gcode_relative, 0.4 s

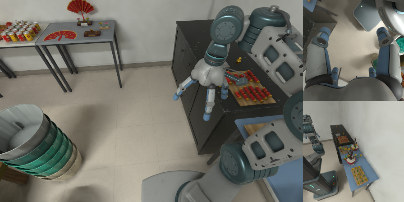R 385 -37 364, 0 0 -100, 0 100 0, 160, tips 0 -93 158, 93 0 158, 0 93 158, -93 0 158. Base. Head -2 50. Camera 16 161 781, 64 -2 -77, -3 -100 0

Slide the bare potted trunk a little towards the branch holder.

M100 (base) 32.9 -2.7 -9.6
